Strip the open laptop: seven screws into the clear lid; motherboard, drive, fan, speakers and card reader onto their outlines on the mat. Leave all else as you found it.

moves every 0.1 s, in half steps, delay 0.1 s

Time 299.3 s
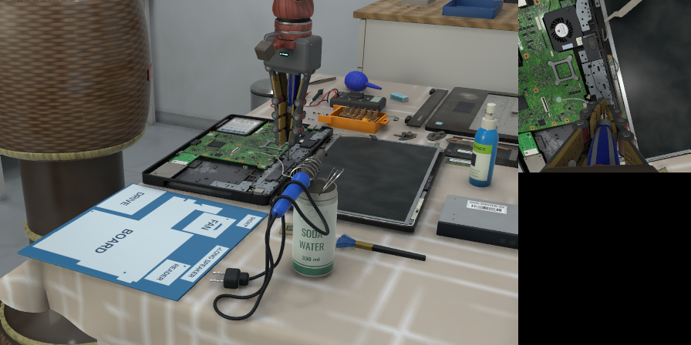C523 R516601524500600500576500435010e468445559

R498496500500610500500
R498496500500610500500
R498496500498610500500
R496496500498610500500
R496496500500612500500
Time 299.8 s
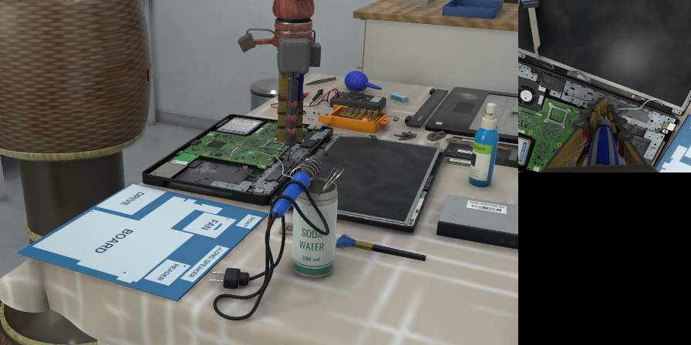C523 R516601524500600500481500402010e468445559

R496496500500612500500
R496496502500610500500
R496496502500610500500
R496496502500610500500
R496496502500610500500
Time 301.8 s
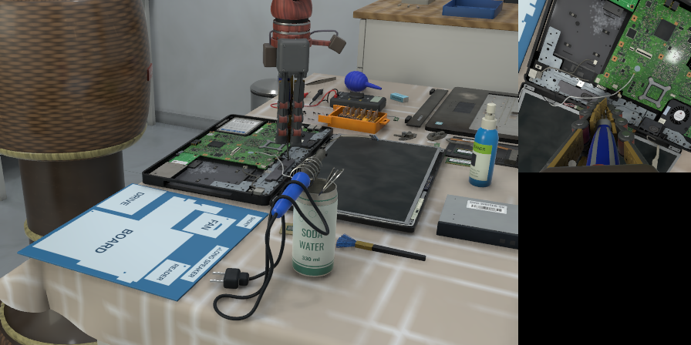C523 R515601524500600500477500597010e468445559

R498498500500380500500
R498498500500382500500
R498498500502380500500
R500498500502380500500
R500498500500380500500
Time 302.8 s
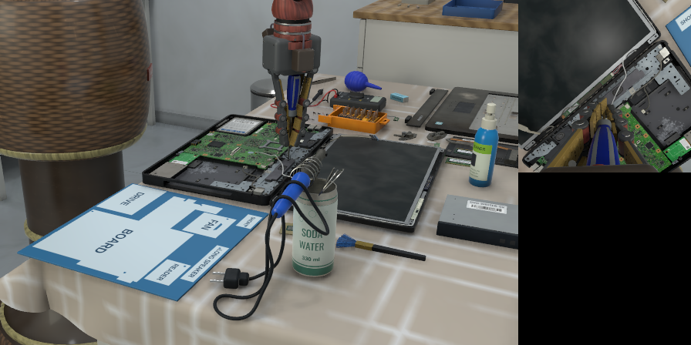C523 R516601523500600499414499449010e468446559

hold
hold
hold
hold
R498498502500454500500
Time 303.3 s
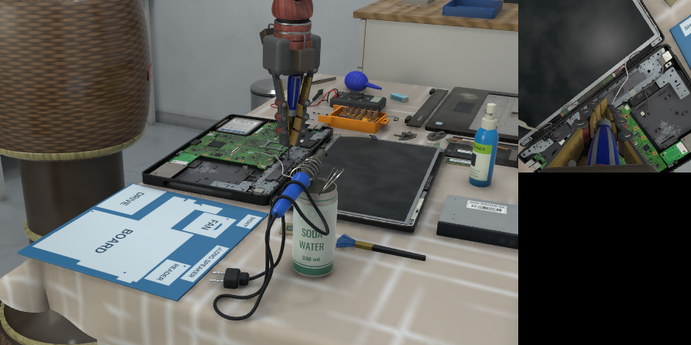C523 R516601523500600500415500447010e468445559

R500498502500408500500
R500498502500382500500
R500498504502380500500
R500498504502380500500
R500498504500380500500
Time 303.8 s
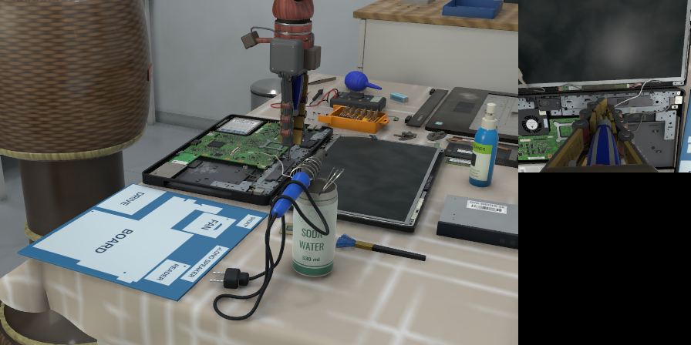C523 R516601524500600500471500404010e468446559

R498498504500380498500
R498498506500388498500
R498498504500428500500
R498498504500470500500
R498498502
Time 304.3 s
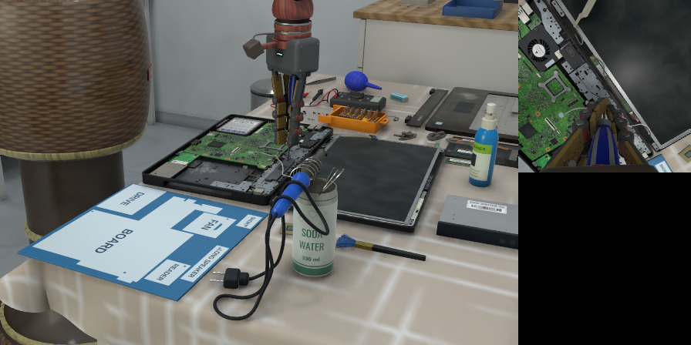C523 R516601524500600500559500419010e468445559

R498498502
hold
R498498502500498500500
R498498502500462500500
R498498504500418500500
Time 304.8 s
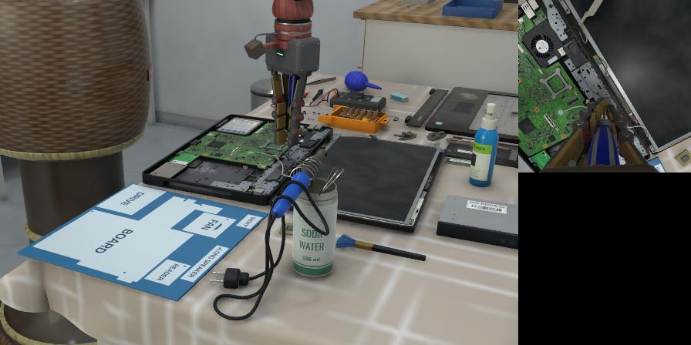C523 R516601524500600500563500423010e468445559

R498498504500390500500
R498498504500382500500
R498498504500380500500
R496498502500382498500
R496498502500418498500
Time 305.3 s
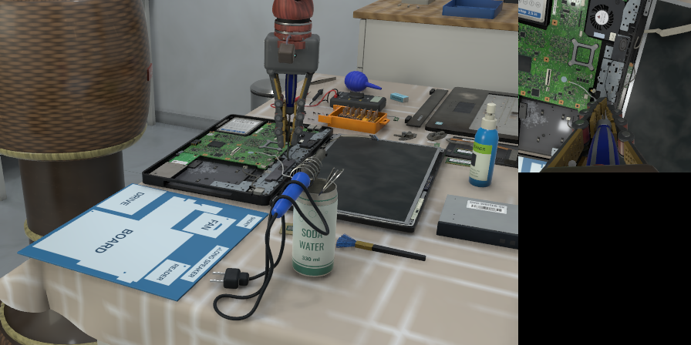C523 R516601525499600500600501497010e468445559

R498498502500462500500
hold
hold
hold
hold
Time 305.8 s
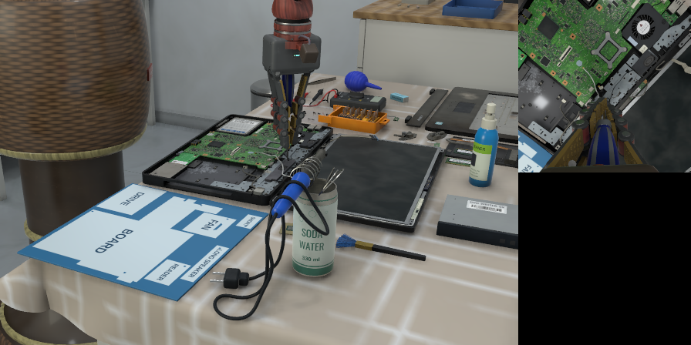C523 R516601525499600500594501534010e468445559

hold
hold
hold
R500496500
R500494500500508498500
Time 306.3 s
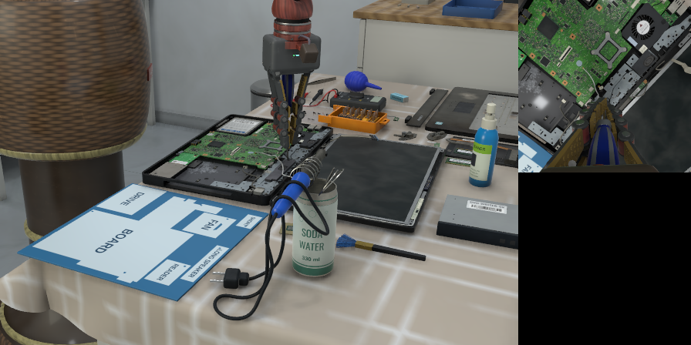C523 R516601525499600500594501534010e468445559

R500494500500546498500
R500494500500590500500
R500494500500616500500
R500496500500620500500
R500496500500620500500
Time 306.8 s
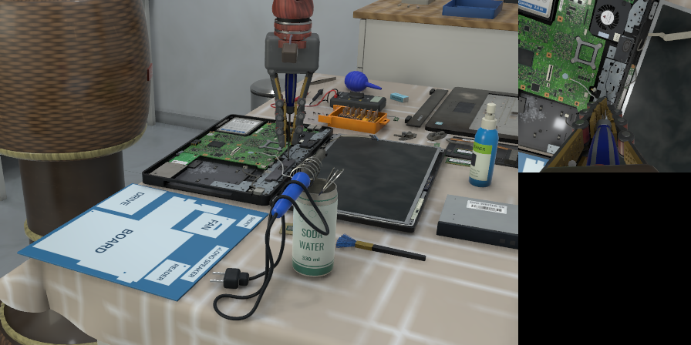C523 R516601524500600500599500483010e468445559

R500496500500618500500
R498496500498618500500
R496496500500620500500
R498496500500620500500
R498496500500620500500
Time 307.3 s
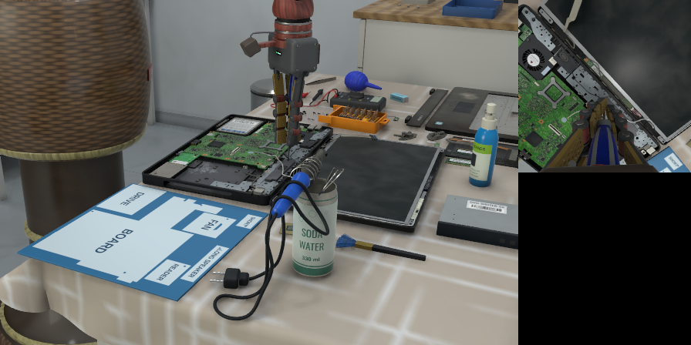C523 R516601524500600500535500406010e468445559

R498496500500620502500
R496496500500620500500
R496496500500620500500
R494496502500620500500
R496496502500620500500
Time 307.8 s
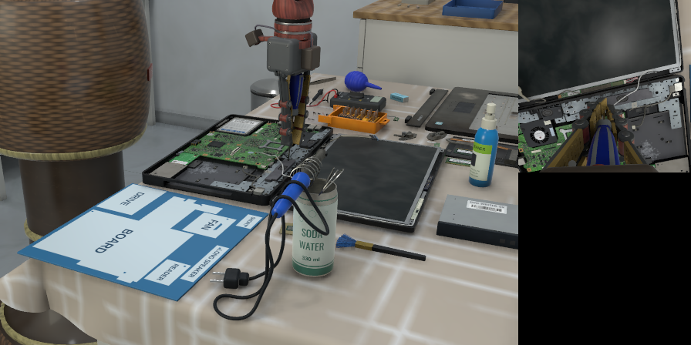C523 R516601523500600500429500430010e468445558

R496496502498620500500
R496496502498620500500
R498496502500620500500
R498496502500620500500
R498496504500620500500
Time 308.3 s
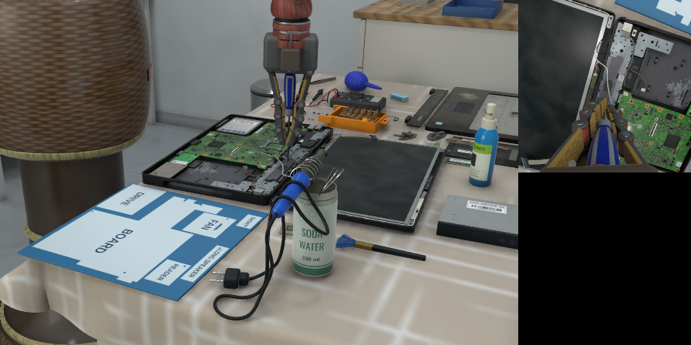C523 R516601524500600500401500516010e468445559

R498496504500618500500
R498496504500620500500
R498496504498620500500
R498498504498612500500
R498498504500572500500
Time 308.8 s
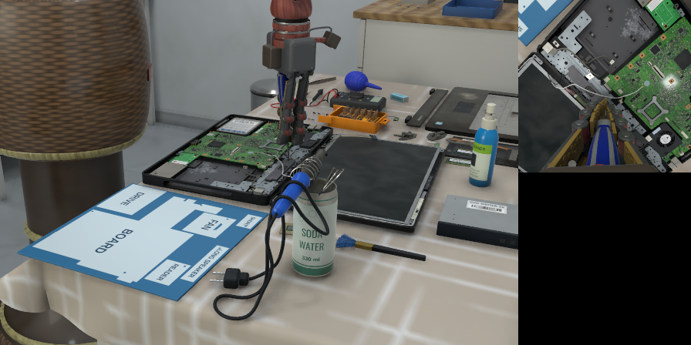C523 R515601524500600500465500594010e468445559

R498498502500530500500
R498498500
R498500502500494500500
R498500502500454500500
R498498500500410500500
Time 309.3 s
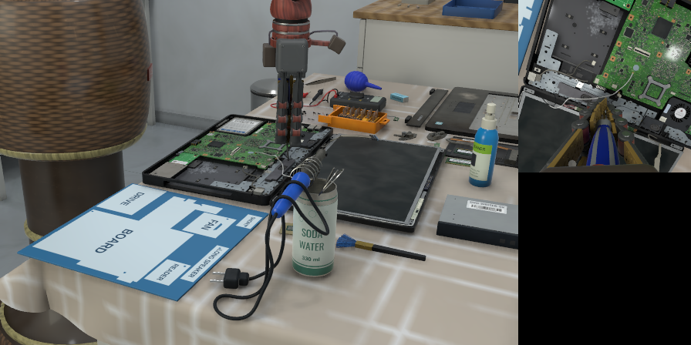C523 R515601524500600500495500600010e468445559

R498498500500384500500
R498498500500380500500
R498498500500380500500
R498498500500380500500
R498498500502380500500
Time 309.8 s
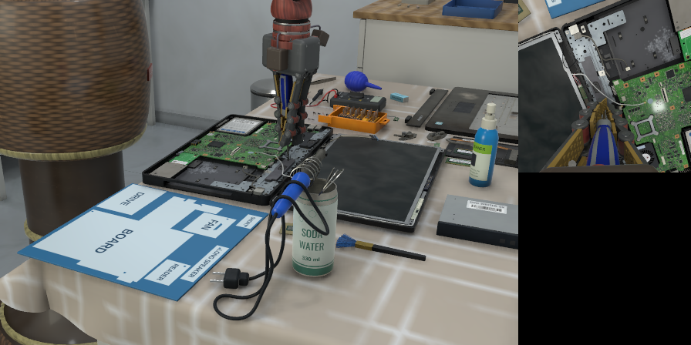C523 R516601524500600499418500557010e468445559

R500498502502380500500
R500498502500380500500
R500498502500388500500
R500498502500426500500
hold
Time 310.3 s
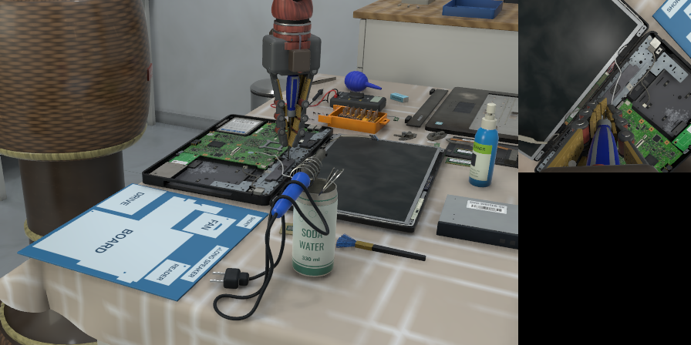C523 R516601523500600500409500459010e468446559

R498498502
hold
hold
hold
hold
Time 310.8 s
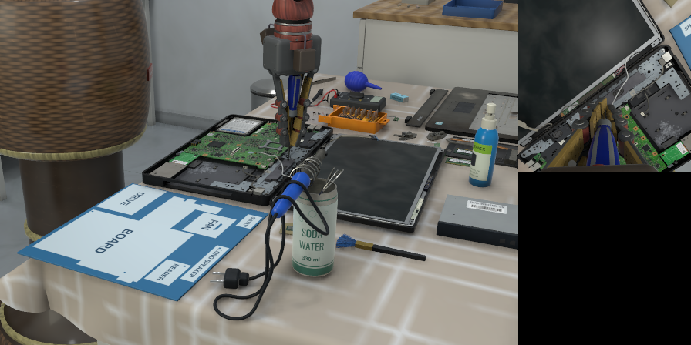C523 R516601523500600500415500447010e468446559

R498498504500454500500
R500498504500408500500
R500498504502382500500
R498498504502380500500
R498498504502380500500
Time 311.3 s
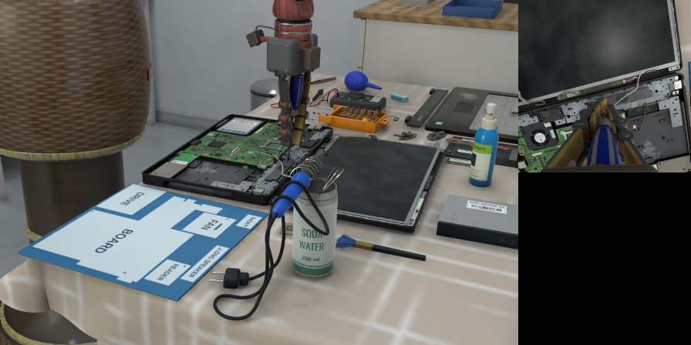C523 R516601523500600500452499413010e468446559

R500496504500380498500
R500496504500380498500
R498496504500388500500
R498496502500428500500
R498496502500470500500
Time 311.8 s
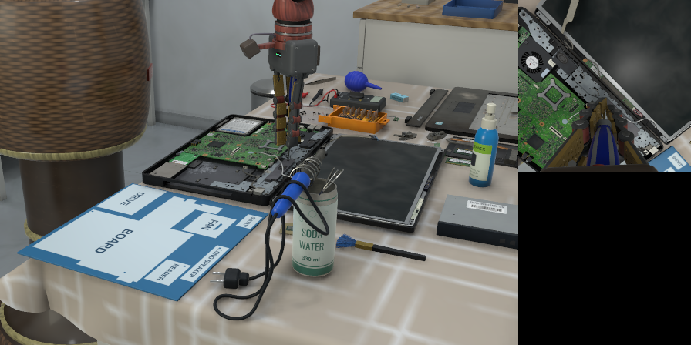C523 R516602524500600500550500414010e468446559

R498496502
hold
hold
R502484508498528500500
R505474516498558500500
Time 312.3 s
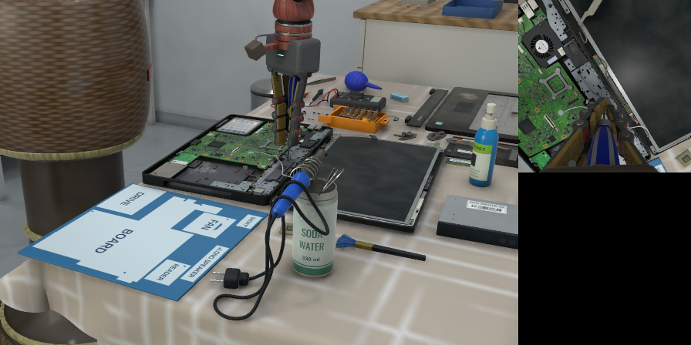C523 R516601524500600500560500420010e468446559

R509476523500586500500
R508488529500602500500
R510496529500610500500
R512496529500612500500
R512496529500612500500
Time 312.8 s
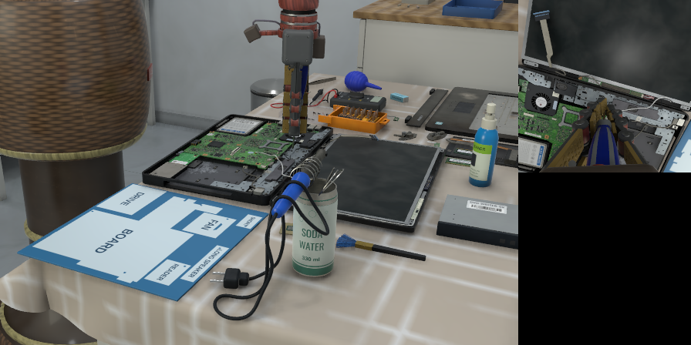C523 R519598530499600500483500401010e469443563

R510496529500614498500
R508496529500614498500
R510496529500614500500
R510496529500612500500
R510498529500612500500
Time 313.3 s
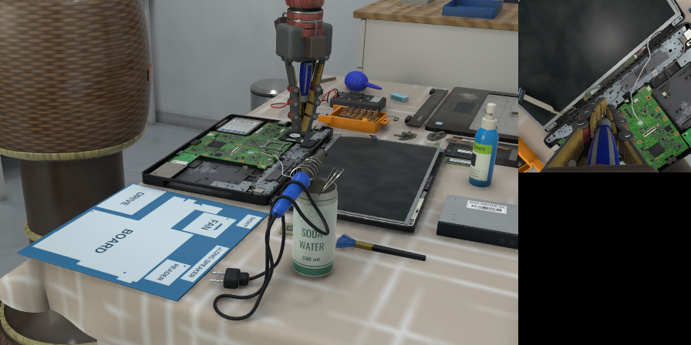C523 R523598537500600500408500460010e471443567

R510496531500612500500
R510498529500606500500
R507504520500580500500
R503510514500552500500
R500508506500526500500
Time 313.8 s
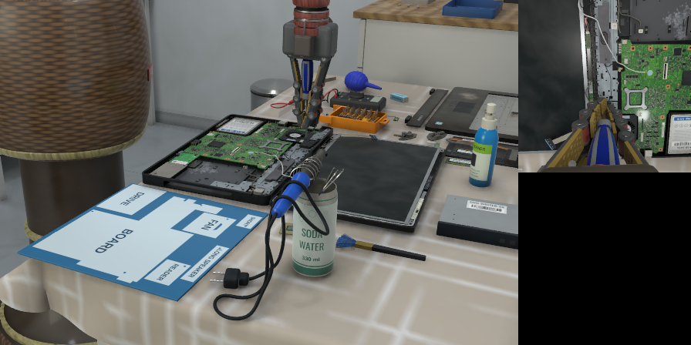C523 R525600543500600500410499544010e473444570

hold
Re512496497
R498494502
hold
hold
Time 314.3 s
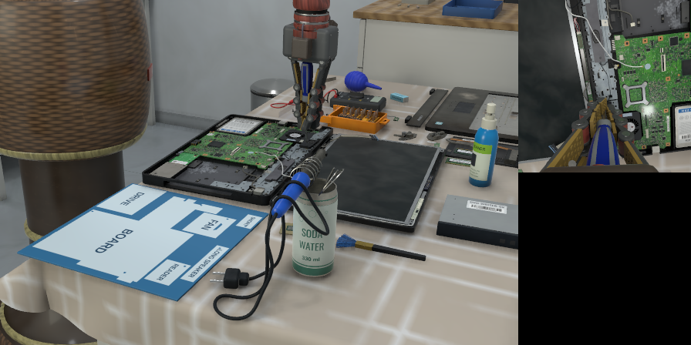C523 R525600543500600500412500548010e474444570

R500500502
R500504502
R500504502498502498500
hold
R498498502
R496500502
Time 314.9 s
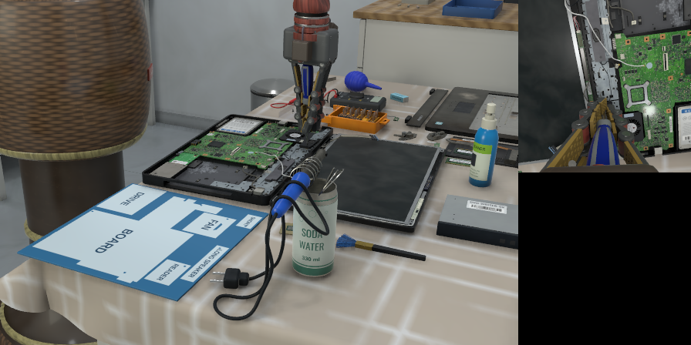C523 R526602544500600500413501549010e475444570

hold
hold
hold
hold
R496506504
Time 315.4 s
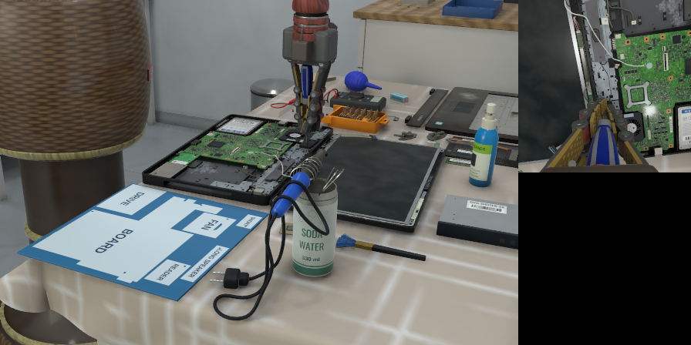C523 R526602543501600499413501549010e475444570

R494510504500492502500
R494510504500452502500
R494510504502418502500
R494510504502432502500
R494510504
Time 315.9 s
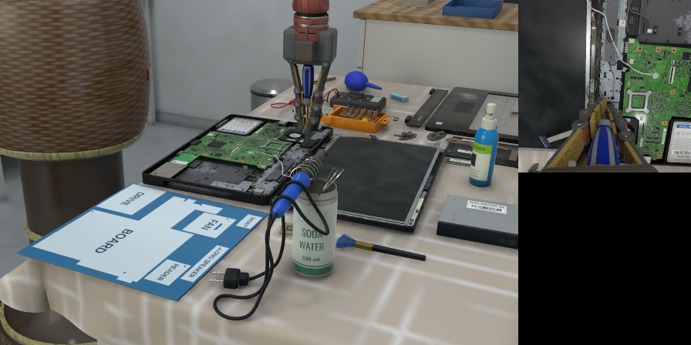C523 R526602543501600499402501522010e475445570

R494510504500492500500
R494510504500498500500
hold
hold
R496502504
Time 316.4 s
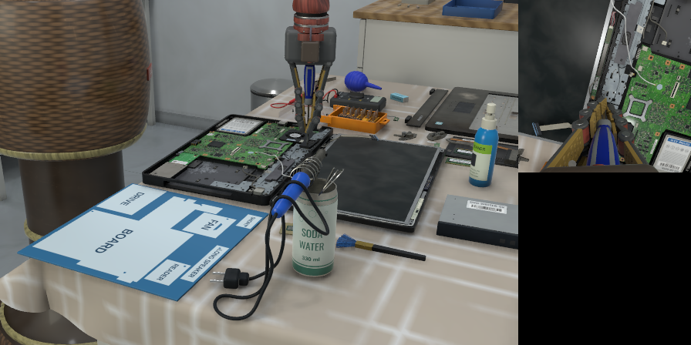C523 R526602543501600500400501509010e475445570

R496496502500508502500
R496494502500546500500
R496492504500582500500
R496494504500568500500
R498498502
